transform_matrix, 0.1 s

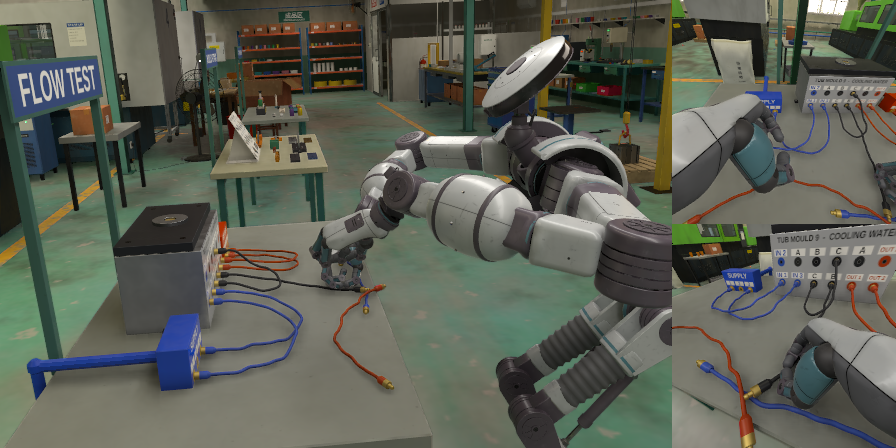R 626 -9 4, -14 54 -83, 97 25 -1, 0, tips 24 52 133, 27 73 135, 8 54 93. L 616 301 196, 18 -53 -83, -94 -33 1, 9, tips 24 -37 133, 26 -80 135, 8 -54 93. Base. Camera 516 1609 667, 8 -96 -28, -100 -6 -5
right matrix: -0.199 0.969 -0.144 0.626 0.808 0.245 0.536 -0.009 0.555 -0.010 -0.832 0.004; gripper: 0.000; thumb: 0.024 0.052 0.133; index: 0.027 0.073 0.135; middle: 0.008 0.054 0.093
left matrix: 0.277 -0.944 0.177 0.616 -0.779 -0.329 -0.534 0.301 0.563 0.010 -0.827 0.196; gripper: 0.009; thumb: 0.024 -0.037 0.133; index: 0.026 -0.080 0.135; middle: 0.008 -0.054 0.093
base: 0.000 0.000 0.000

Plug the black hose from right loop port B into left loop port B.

right matrix: -0.198 0.969 -0.145 0.627 0.808 0.245 0.535 -0.010 0.554 -0.011 -0.832 0.003; thumb: 0.024 0.054 0.133
left matrix: 0.277 -0.944 0.177 0.617 -0.779 -0.329 -0.534 0.301 0.563 0.010 -0.827 0.196
